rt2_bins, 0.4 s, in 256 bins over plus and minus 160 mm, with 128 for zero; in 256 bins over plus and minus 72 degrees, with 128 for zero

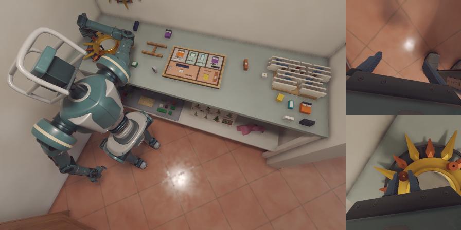R 569 -463 904, 40 -25 -88, -53 -85 0, 25. L 95 375 295, -1 1 -100, 0 -100 -1, 110. Base. Camera -559 97 1796, 25 -32 -91, -85 -53 -5

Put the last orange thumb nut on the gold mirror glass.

0 128 127 112 128 128 128 220 128 128 128 128 128 128 0 128 128 128
